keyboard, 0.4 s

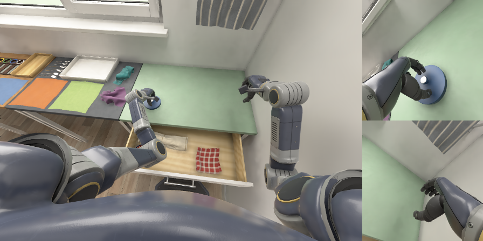R 299 428 394, 3 97 26, 11 -26 96, 60, tips 15 9 124, 21 84 125, 4 84 125, -12 84 122, -27 87 109. L -204 661 541, 2 99 14, -12 14 -98, 51, tips 15 -13 124, 24 -79 126, 6 -79 126, -10 -40 66, -21 -39 60. Base. Head 7 60. Camera 1496, 0 87 50, 100 0 0

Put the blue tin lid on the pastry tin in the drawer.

R> x1 L> f3 x16 thumb 0 -11 -1 index 0 7 -1 middle 0 6 -1 ring 0 0 -3 little 0 0 -2
